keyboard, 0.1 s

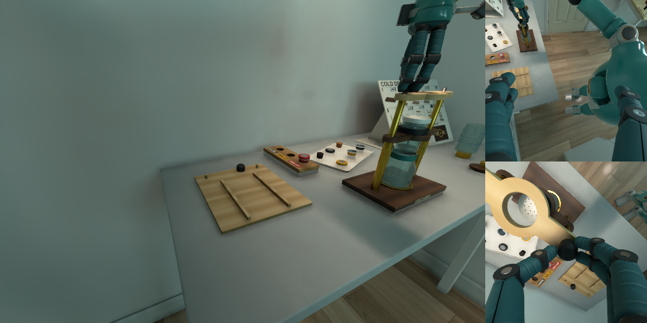R 336 17 431, 0 100 0, -41 0 -91, 22, tips 0 -20 144, 12 19 145, -12 19 146. L -125 -330 165, 69 72 -6, 9 -17 -98, 126, tips 0 75 145, 12 -74 147, -12 -74 147. Base. Head -9 24. Camera 1050, 0 41 91, 100 0 0

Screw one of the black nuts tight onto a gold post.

R> a1 q10 x2 thumb 0 1 -1 middle 0 -1 -1
